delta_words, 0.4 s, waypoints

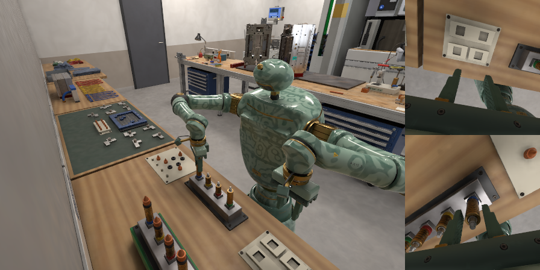R -31 586 778, 0 100 0, -27 0 96, 34. L 234 491 437, 0 100 1, -58 -1 82, 40. Base. Camera 700, -1 48 88, 100 2 0

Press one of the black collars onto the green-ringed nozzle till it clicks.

R left 7 up 58 away 7 tipaway 0 open 6
